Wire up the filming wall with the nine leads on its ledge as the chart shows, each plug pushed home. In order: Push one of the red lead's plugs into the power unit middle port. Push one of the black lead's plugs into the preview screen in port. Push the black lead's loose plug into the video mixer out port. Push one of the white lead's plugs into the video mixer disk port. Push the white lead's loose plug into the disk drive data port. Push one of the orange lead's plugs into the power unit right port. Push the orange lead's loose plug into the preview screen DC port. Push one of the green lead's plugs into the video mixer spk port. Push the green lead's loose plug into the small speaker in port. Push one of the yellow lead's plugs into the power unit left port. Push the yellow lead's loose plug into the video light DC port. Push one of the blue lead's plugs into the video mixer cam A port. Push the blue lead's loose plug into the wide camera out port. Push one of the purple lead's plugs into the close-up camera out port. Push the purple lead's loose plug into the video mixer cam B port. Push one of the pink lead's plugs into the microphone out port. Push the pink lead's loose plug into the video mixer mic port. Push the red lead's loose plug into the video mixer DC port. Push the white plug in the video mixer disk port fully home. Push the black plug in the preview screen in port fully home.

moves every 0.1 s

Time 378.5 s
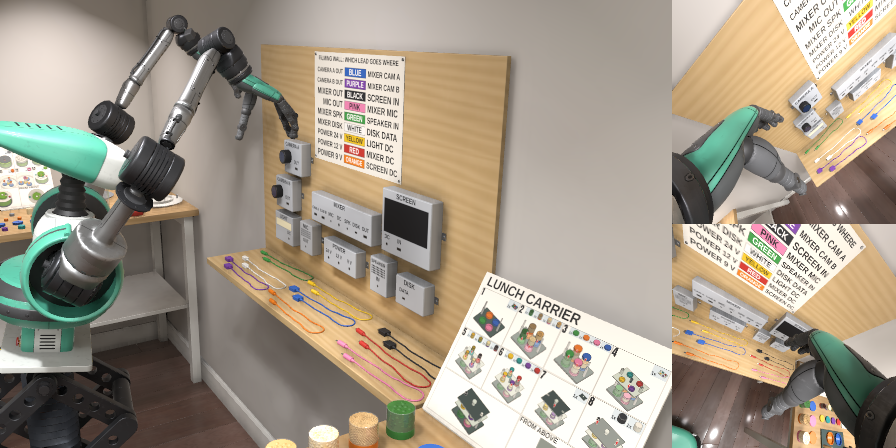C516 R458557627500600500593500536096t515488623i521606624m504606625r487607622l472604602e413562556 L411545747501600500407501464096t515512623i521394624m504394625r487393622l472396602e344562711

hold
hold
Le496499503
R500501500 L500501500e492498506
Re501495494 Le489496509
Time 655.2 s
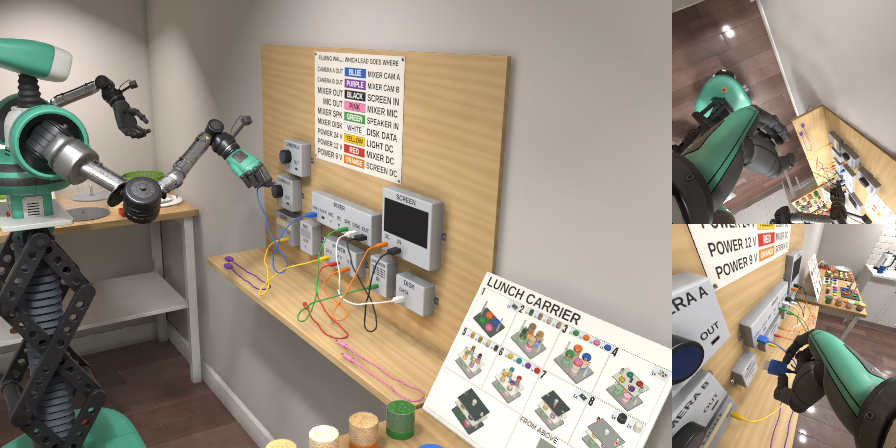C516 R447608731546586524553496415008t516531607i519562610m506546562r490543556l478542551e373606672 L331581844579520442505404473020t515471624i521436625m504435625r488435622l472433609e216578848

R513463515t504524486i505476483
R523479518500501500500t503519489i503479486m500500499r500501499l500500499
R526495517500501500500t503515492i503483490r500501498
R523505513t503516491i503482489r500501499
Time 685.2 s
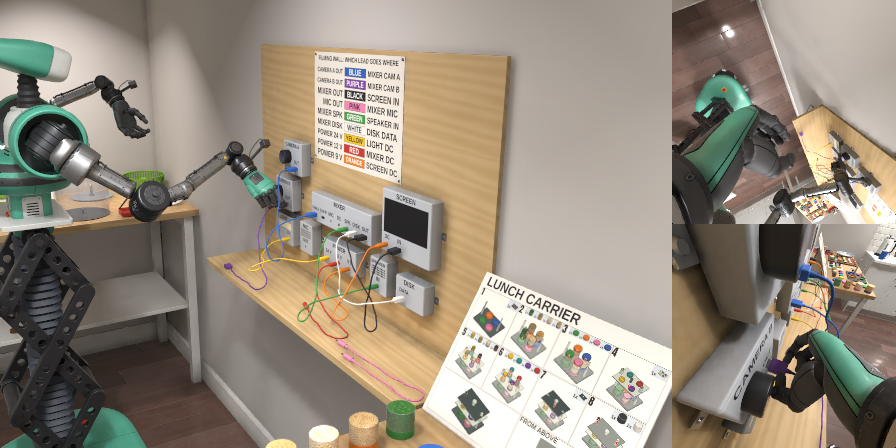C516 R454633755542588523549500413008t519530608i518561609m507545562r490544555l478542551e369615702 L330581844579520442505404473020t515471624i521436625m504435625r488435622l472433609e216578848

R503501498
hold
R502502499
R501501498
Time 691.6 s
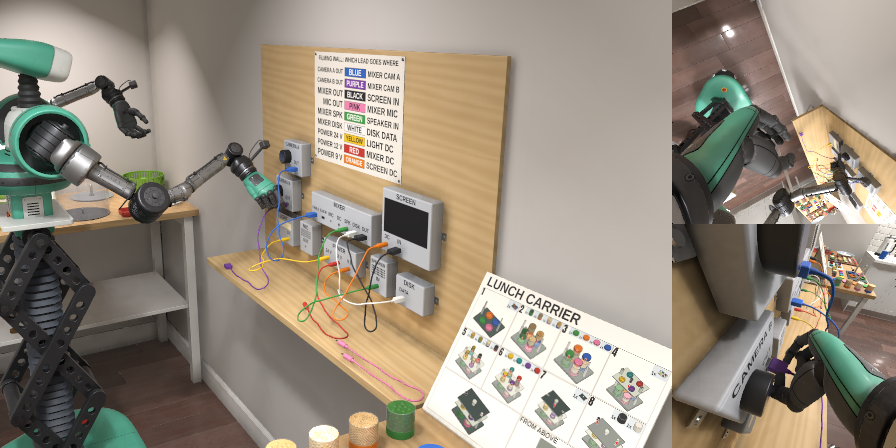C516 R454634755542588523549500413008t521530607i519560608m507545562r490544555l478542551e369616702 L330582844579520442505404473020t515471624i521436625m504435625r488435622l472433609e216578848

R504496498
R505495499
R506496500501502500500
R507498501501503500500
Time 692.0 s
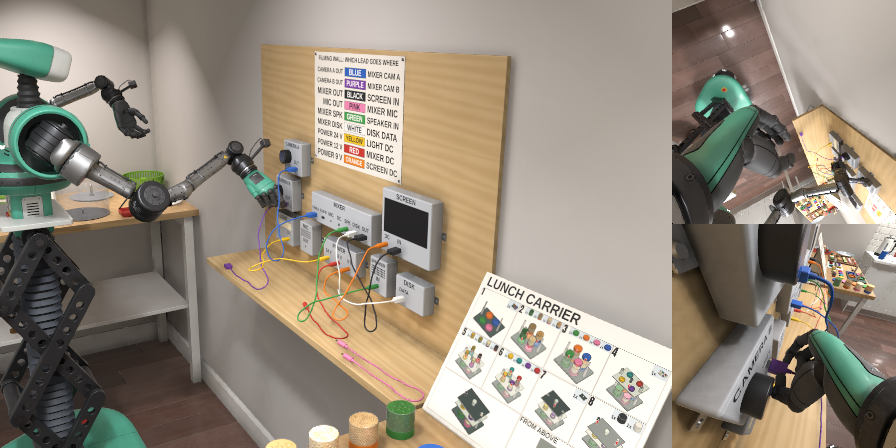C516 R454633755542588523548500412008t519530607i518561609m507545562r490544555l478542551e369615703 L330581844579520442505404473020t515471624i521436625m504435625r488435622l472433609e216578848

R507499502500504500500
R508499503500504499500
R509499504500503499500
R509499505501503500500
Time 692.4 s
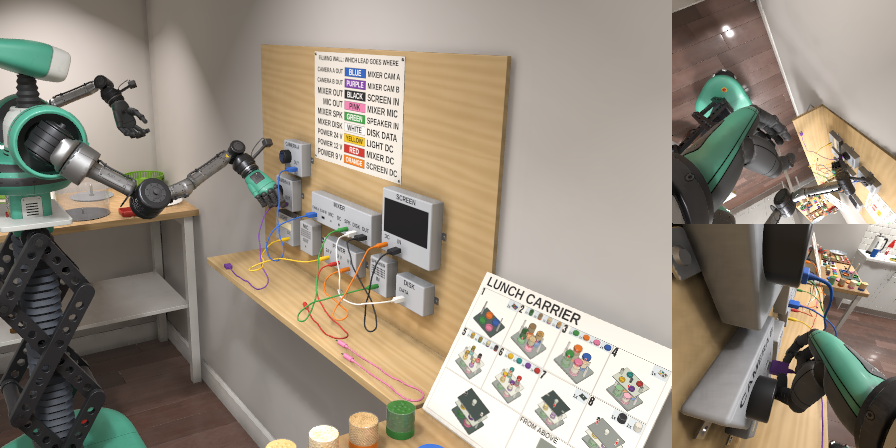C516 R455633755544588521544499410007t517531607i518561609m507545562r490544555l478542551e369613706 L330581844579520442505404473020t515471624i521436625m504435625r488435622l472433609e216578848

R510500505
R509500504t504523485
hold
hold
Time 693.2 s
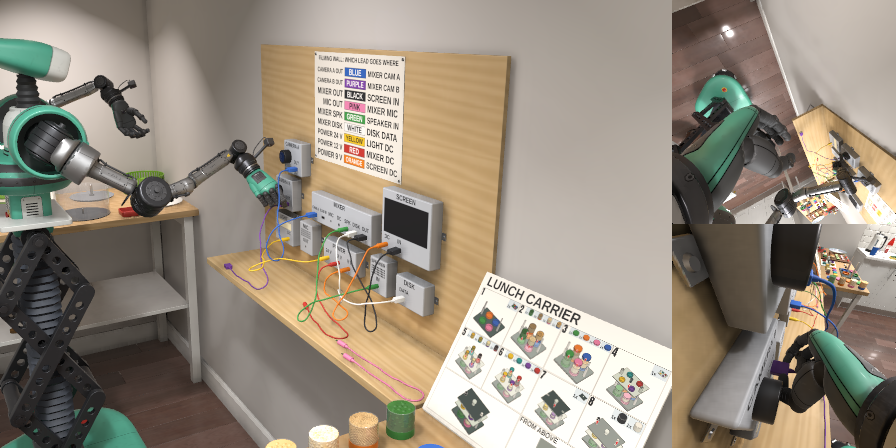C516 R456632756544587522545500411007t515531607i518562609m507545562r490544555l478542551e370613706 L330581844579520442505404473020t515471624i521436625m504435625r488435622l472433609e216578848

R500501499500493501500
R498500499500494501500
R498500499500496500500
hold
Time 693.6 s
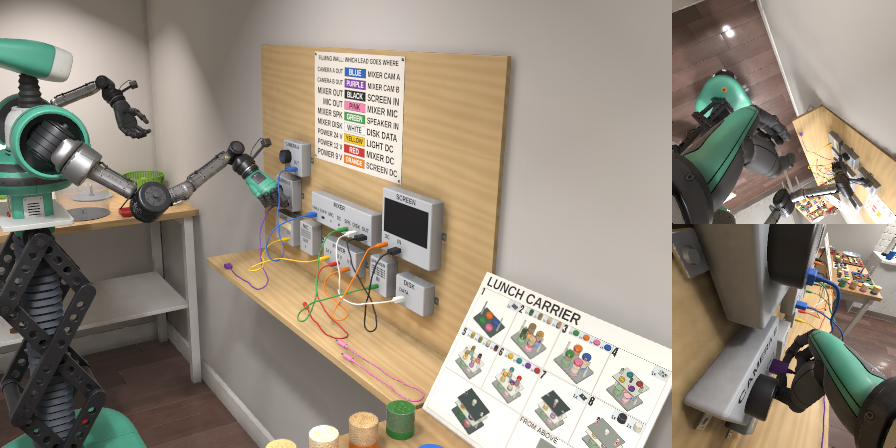C516 R455633755542587526552500415008t518531607i518561609m507545562r490544555l478542551e369615702 L331582844579520442505404473020t515471624i521436625m504435625r488435622l472433609e216578848

Rt501521487i504478485
Rt501524485i504477483
Rt500519489i503481488
Rt500507497i501493497
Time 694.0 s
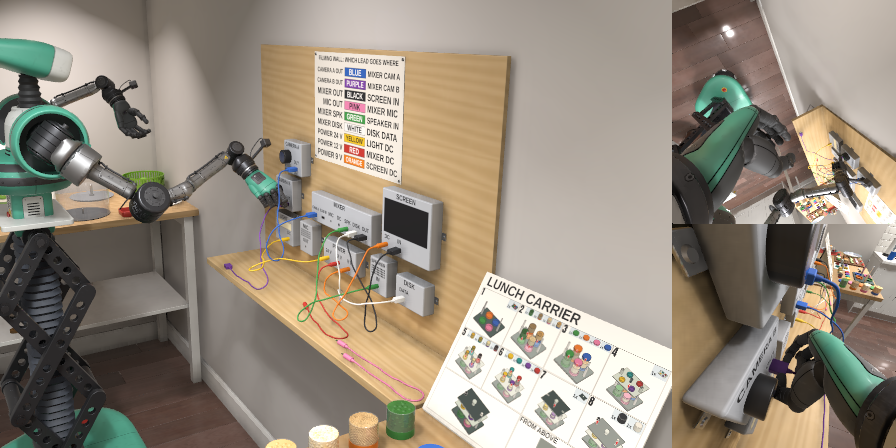C516 R455633755542587526552500415008t518531608i519561609m507545562r490544555l478542551e369615702 L331582844579520442505404473020t515471624i521436625m504435625r488435622l472433609e216578848

Rt500499500i499500500
Rt500498500i499501500
Rt500498500i499502500
Rt500498500i500502500
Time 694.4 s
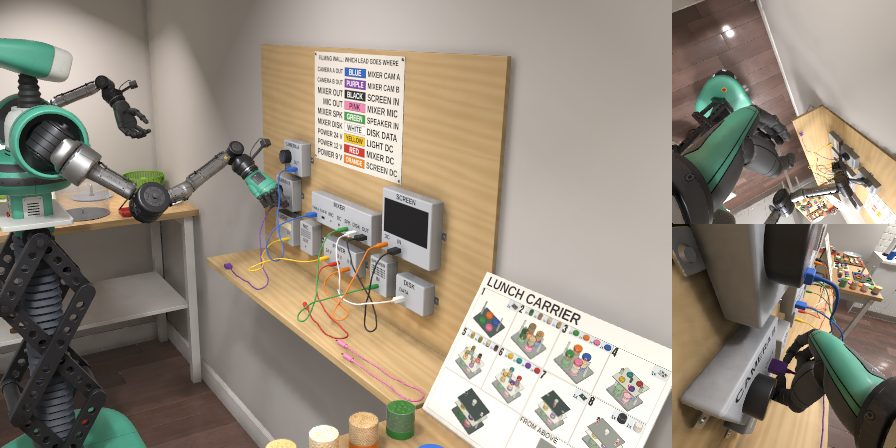C516 R455633755541587526552500415011t518528608i518563610m507545562r490544555l478542551e369615702 L331582844579520442505404473020t515471624i521436625m504435625r488435622l472433609e216578848

Rt500495500i500506499m500499502r500499501l500499501
Rt499497499i500504499m500499505r500497503
Rt499500499m500499506r500499504l501498505
Ri499500499m500500506r500500506l500499504
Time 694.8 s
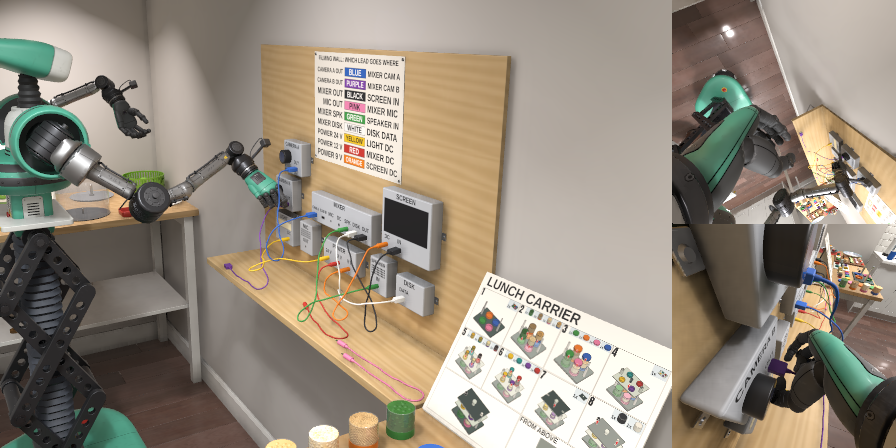C516 R455633755541587526552500415016t518525607i518568609m507544567r490541558l478541553e369615702 L331581844579520442505404473020t515471624i521436625m504435625r488435622l472433609e216578848

Rm500500506r500499506l501499506
Ri500499499m500499505r500500504
Rr500500502l501499503
Rr500500502
R499498499l500500501
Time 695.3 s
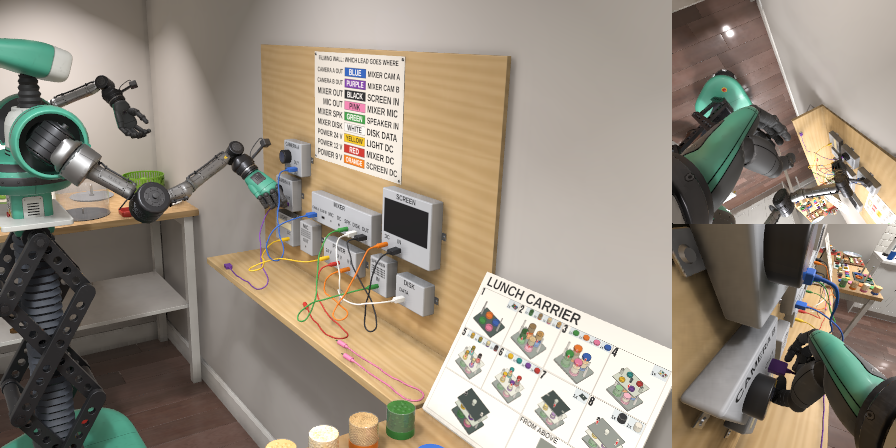C516 R455633755541587526552500415013t517527607i518567607m507543574r490541565l479539559e369615702 L331581844579520442505404473020t515471624i521436625m504435625r488435622l472433609e216578848

R494493496500499500500r500499501
R488487493500497500500r500499501
R482484489500492500500
R478483486500487500500
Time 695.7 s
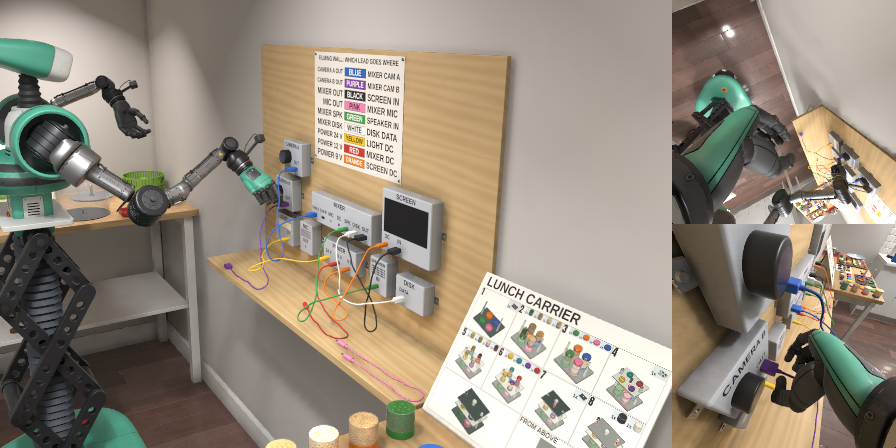C516 R450628753540587528557500418013t517527607i518567607m507543574r490540566l479539559e368617697 L331582844579520442505404473020t515471624i521436625m504435625r488435622l472433609e216578848

R477484485500484500500e495507463
R478484486500483500500
R481483488500483500500
R484482490500484500500
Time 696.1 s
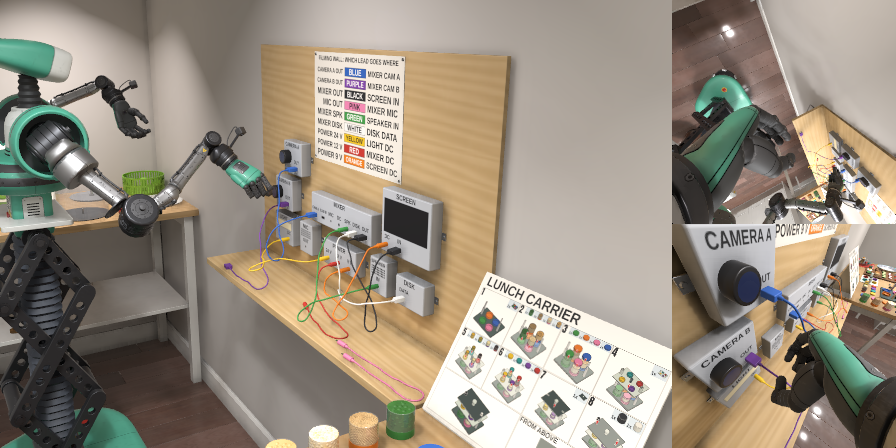C516 R441621747533587537575500434013t517527607i518567607m507543574r490540566l479539559e366620682 L331581844579520442505404473020t515471624i521436625m504435625r488435622l472433609e216578848

R488481492500485500500
R490480494500486500500
R492479495500487500500
R494480495500488501500
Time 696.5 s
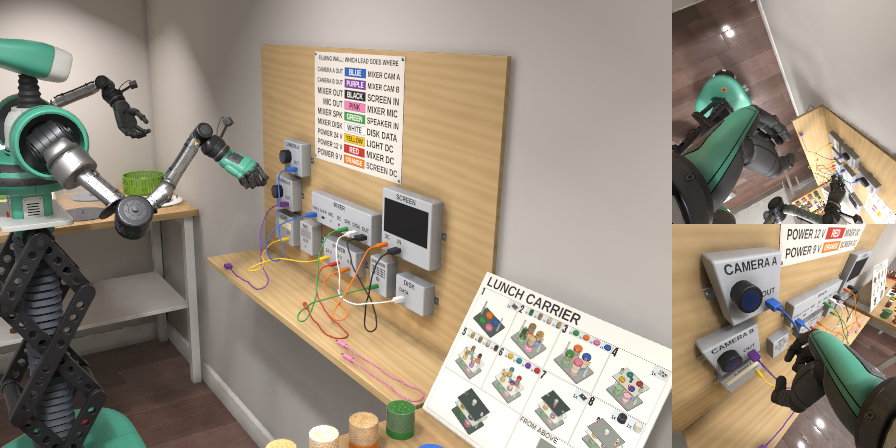C516 R436613744525587543587500450013t517527607i518567607m507543574r490540566l479539559e366618675 L331581844579520442505404473020t515471624i521436625m504435625r488435622l472433609e216578848

R495480496500488501500
R495479496501488500500
R495479496501488500500
R495481496500489500500
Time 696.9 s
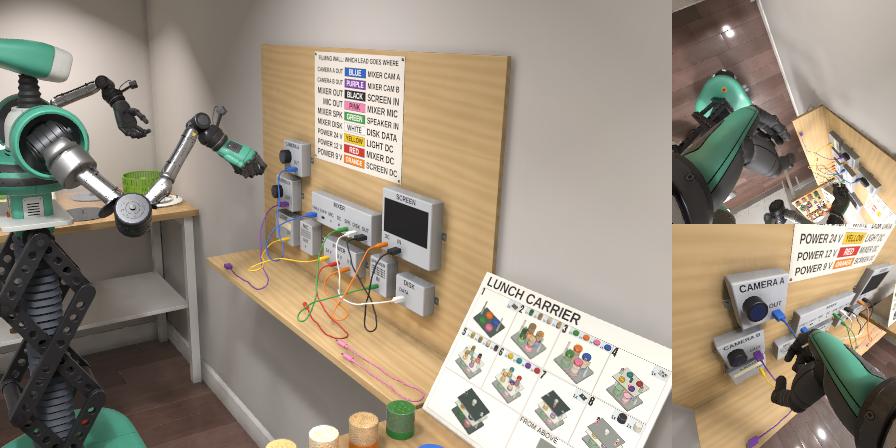C516 R434604743516587547594500466013t517527607i518567607m507543574r490540566l479539559e367616671 L331582844579520442505404473020t515471624i521436625m504435625r488435622l472433609e216578848

R497488498500493500500
R499495499
hold
hold
hold
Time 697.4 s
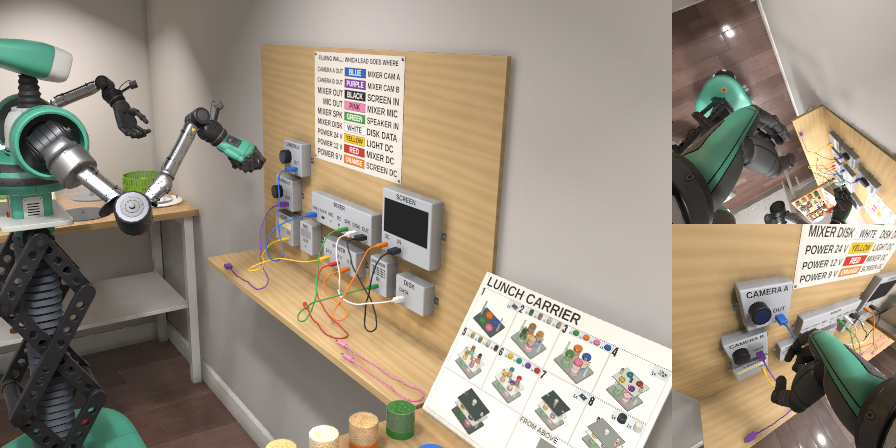C516 R433601742513587548596500472013t517527607i518567607m507543574r490540566l479539559e367615671 L331582844579520442505404473020t515471624i521436625m504435625r488435622l472433609e216578848

hold
R500500500 B500497500
B500487500
B500473500
B499463500
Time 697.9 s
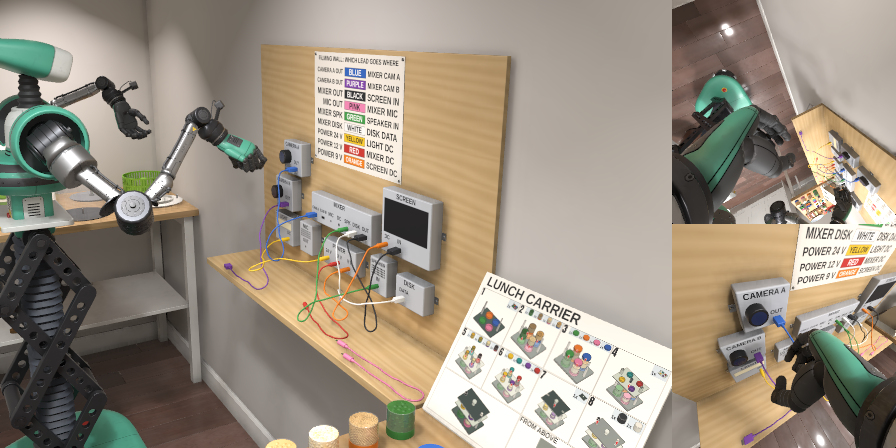C516 R435600740514587548596500472013t517527607i518567607m507543574r490540566l479539559e370615666 L332582841579519442505404474020t515471624i521436625m504435625r488435622l472433609e219578844

B499458500
B499460500
B500467500
B500480500
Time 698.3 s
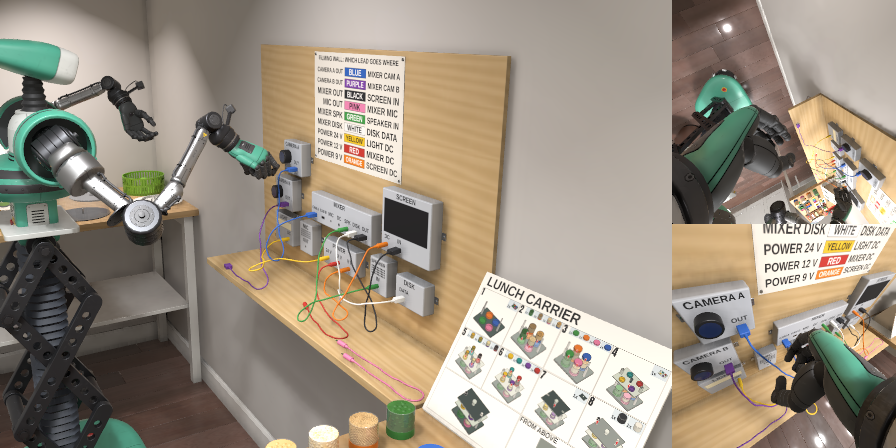C516 R445602723513586549596501472013t517527607i518567607m507543574r490540566l479539559e378615652 L342581825579521442505404473020t515471624i521436625m504435625r488435622l472433609e227578830

hold
hold
hold
hold
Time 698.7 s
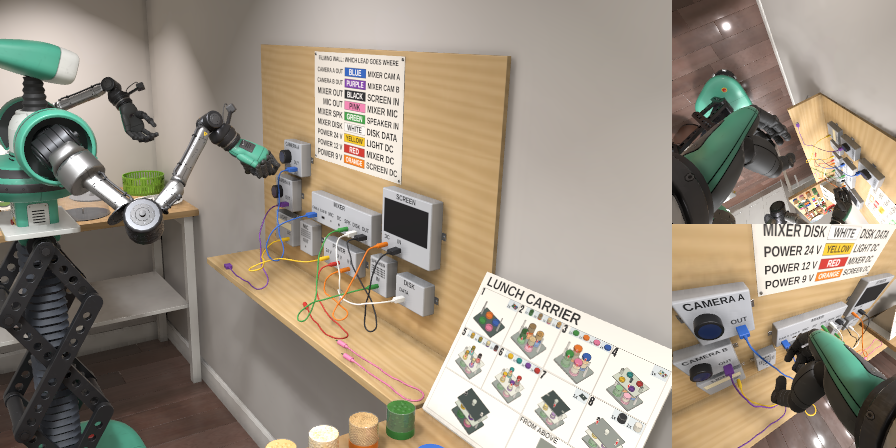C516 R445601723514587548596500472013t517527607i518567607m507543574r490540566l479539559e379615651 L342582825579520442505404474020t515471624i521436625m504435625r488435622l472433609e228578828

hold
hold
hold
hold
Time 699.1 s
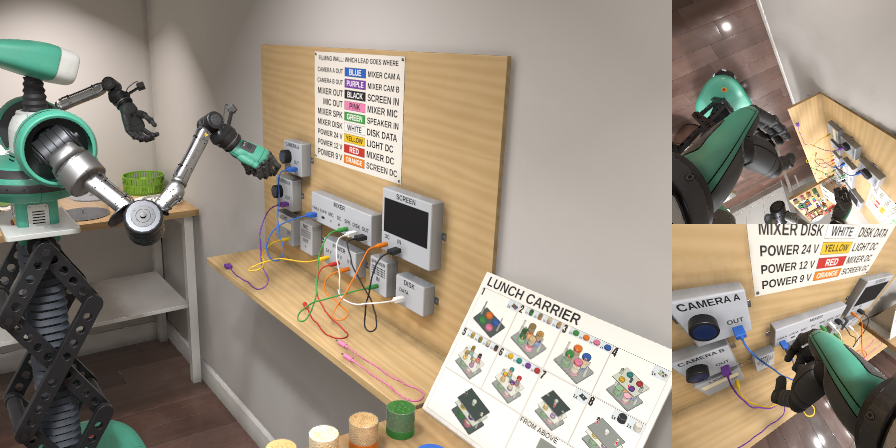C516 R446601721513586548596501472013t517527607i518567607m507543574r490540566l479539559e379615650 L343581823579520442505404473020t515471624i521436625m504435625r488435622l472433609e228578828

hold
hold
R494512505500497500500t500501499i500499500
R488524512500493500500t500503499i500498500r500500499
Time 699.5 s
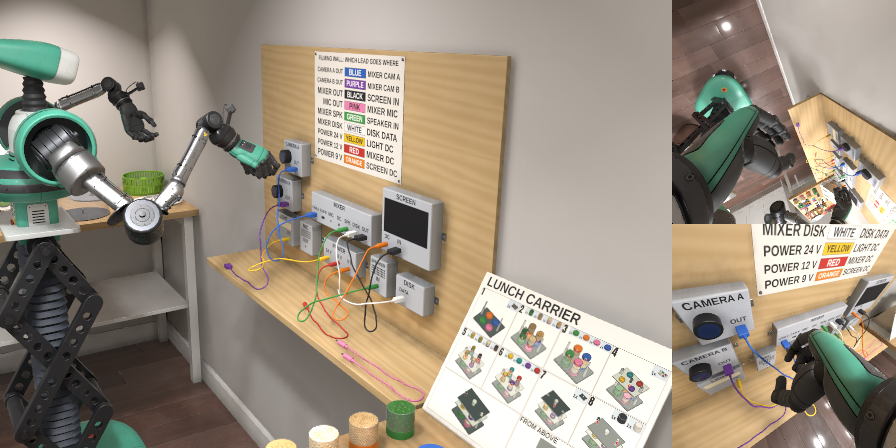C516 R445601723514587548596500472013t517527607i518567607m507543574r490540566l479539559e379615650 L343582824579520442505404473020t515471624i521436625m504435625r488435622l472433609e228578828

R482534519500491500500t500501500i499500500r499500500
R479537522501490500500i500500501
R478540524501489500500
R478540524500488500500
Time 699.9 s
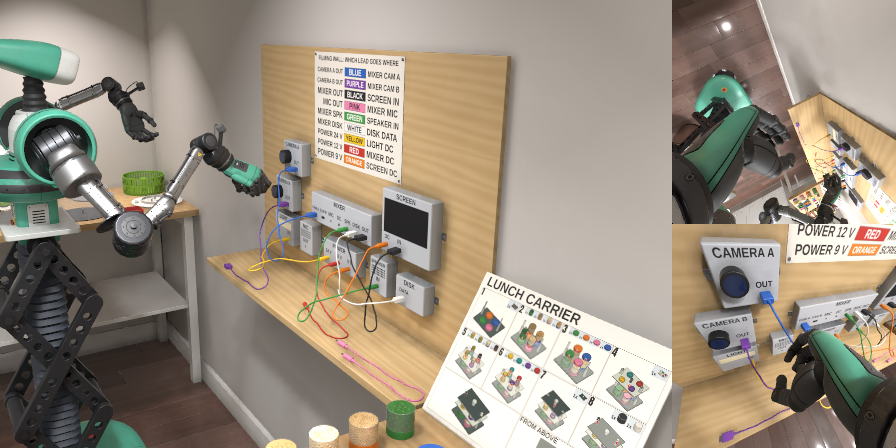C516 R437616730507586550599501486012t517528606i517566608m507543574r490540566l479539559e371623648 L343582824579520442505404473020t515471624i521436625m504435625r488435622l472433609e228578828

R478541523500488500500r501500500
R478540522501489500500
R478540522501489500500i500500499e484510495
R478540523500489500500e486509497
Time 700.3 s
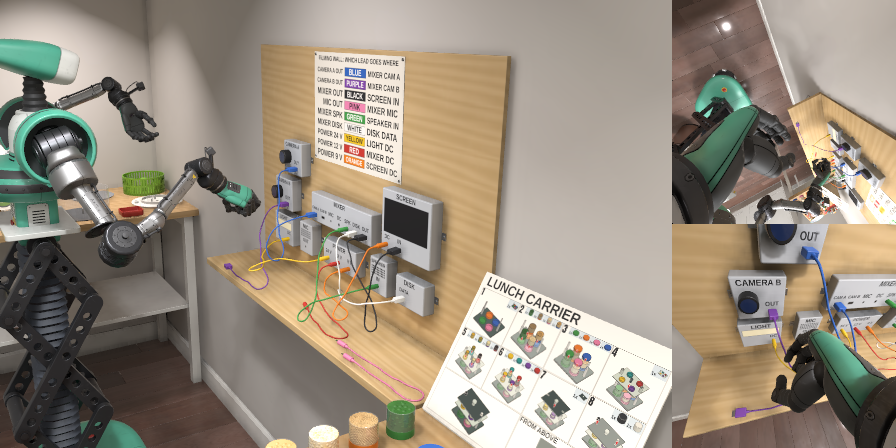C516 R426635741497586551600501505012t517528607i518566608m507543574r490540566l479539559e364628646 L343581824579520442505404473020t515471624i521436625m504435625r488435622l472433609e228578828

R479541523500489500500e487509499
R479541523501489500500
R478540523501489500500
R478540522501489500500
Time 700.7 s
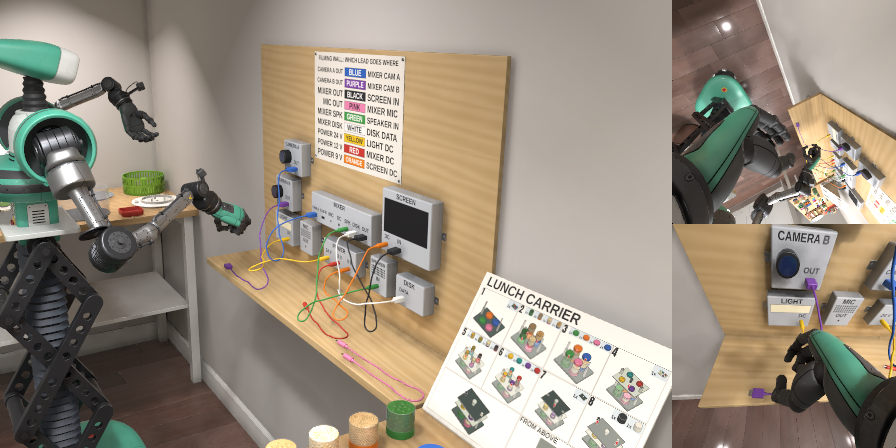C516 R416652751489586550598501521012t517528607i518566607m507543574r490540566l479539559e359632647 L343582824579520442505404473020t515471624i521436625m504435625r488435622l472433609e228578828

R482540519500489499500
R486539517500490499500
R492537512501491500500
R498535507501492500500
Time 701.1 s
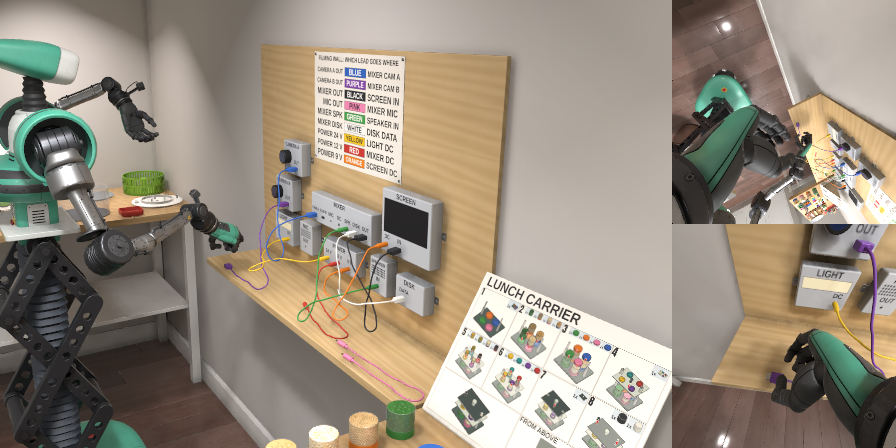C516 R409667757483586549594500534012t517528607i518566607m507543574r490540566l479539559e356634650 L343581824579520442505404473020t515471624i521436625m504435625r488435622l472433609e228578828

R502530503500493500500
R503525502500495500500
R503514501500497500500
R501505500
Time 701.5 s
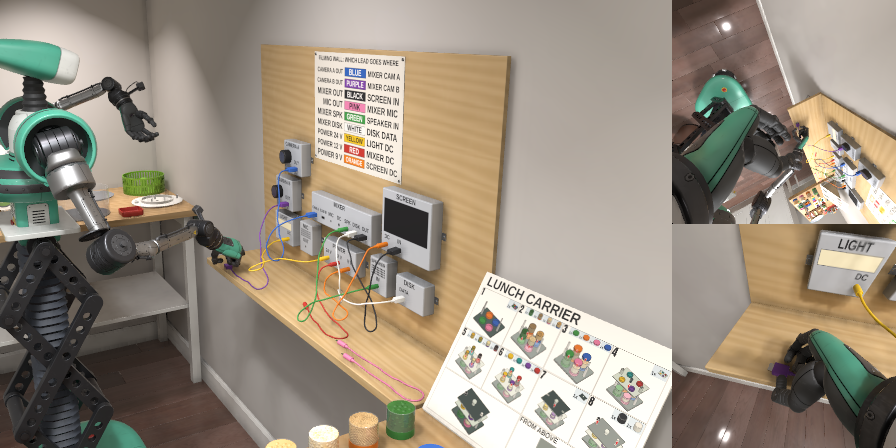C516 R410679759478585547591500542012t517528607i518566607m507543574r490540566l479539559e357634651 L343581824579520442505404473020t515471624i521436625m504435625r488435622l472433609e228578828

hold
hold
R502507500501501500500
R505514500
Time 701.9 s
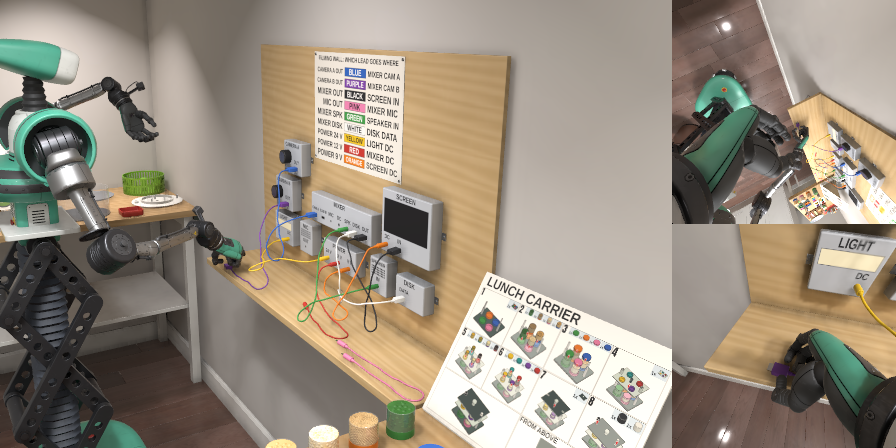C516 R410680759478585547590500543012t517528607i518566607m507543574r490540566l479539559e357634651 L343581824579520442505404473020t515471624i521436625m504435625r488435622l472433609e228578828

R504516500
R502511500
R500506500
hold
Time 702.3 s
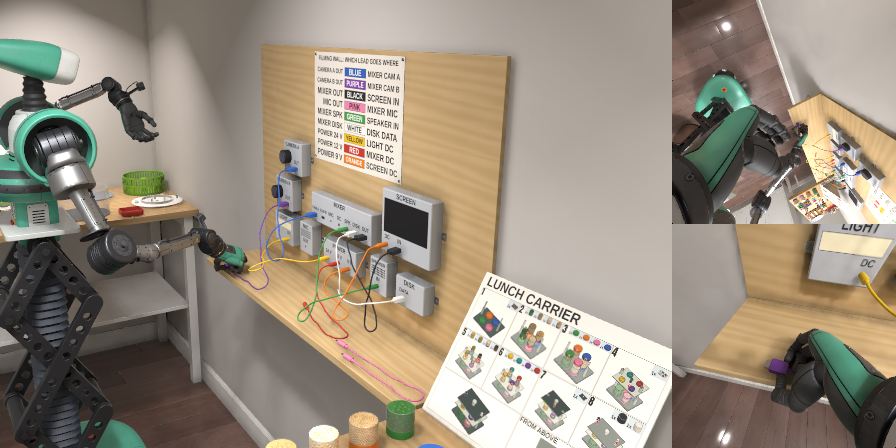C516 R411685759478585548591500542012t518528606i518566607m507543574r490540566l479539559e357635652 L343581824579520442505404473020t515471624i521436625m504435625r488435622l472433609e228578828

hold
hold
R499503500t499502500i500498500
Rt499505500i500495500
hold
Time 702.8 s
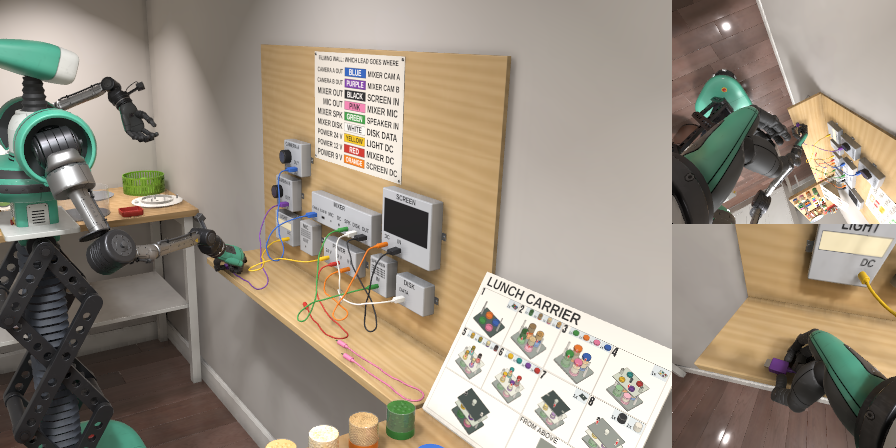C516 R411685759478585548591499542009t518530606i518564607m507543574r490540566l479539559e357635652 L343581824579520442505404473020t515471624i521436625m504435625r488435622l472433609e228578828

R500503500t499502500i500500501
R500504500t500507497i501492496m500500499r500500499l500500499
R500502500t501517492i503484491m500500497r500500497l500500497
R500493500t502523487i505478486
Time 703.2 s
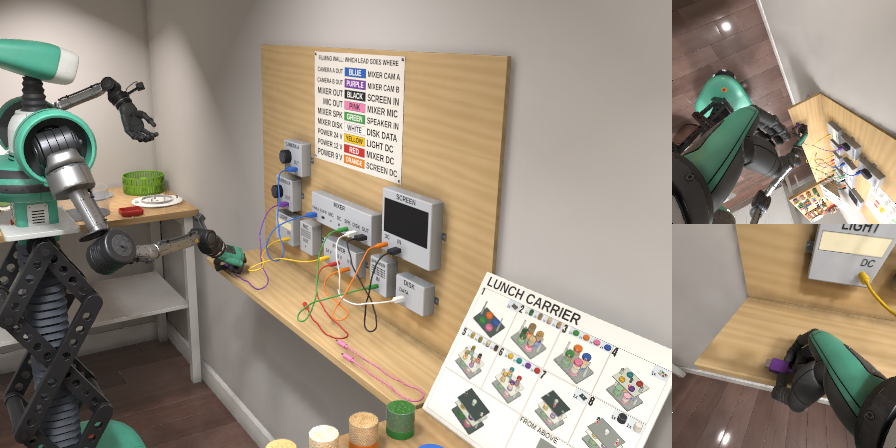C516 R411685759478585548591499542007t518531606i518563607m507543572r491540565l479539558e357635653 L343581824579520442505404473020t515471624i521436625m504435625r488435622l472433609e228578828

R499483500t502523487m500500497r500500497l501500497
R500473500t502522488i505479487m500500497r500500497
R500470500t501518491i504482490m500500497l501501498e508494494
R500480500t501513493i503486493m500500497r500500497l500501498
